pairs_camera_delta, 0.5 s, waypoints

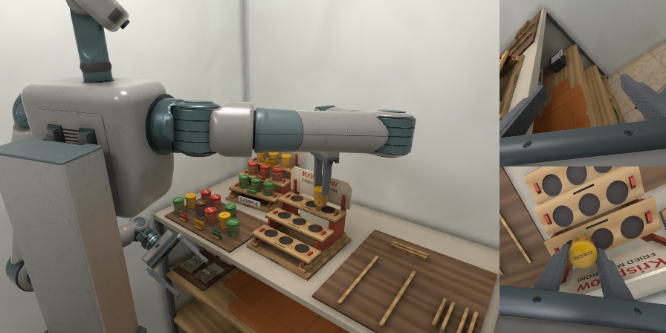R 253 79 1178, 3 93 38, -28 -36 89, 47. L -197 367 1115, 78 57 -27, -63 70 -34, 128. Base. Camera 1629, -2 -92 -38

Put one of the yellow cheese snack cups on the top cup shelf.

R: position x=+27 y=+13 z=-4 rotation rx=+0.1 ry=-0.7 rz=-0.2 grip=-5 | L: position x=+0 y=+0 z=+0 rotation rx=-0.1 ry=+0.0 rz=+0.0 | base forward=+0 left=+0 turn_left=+0.0
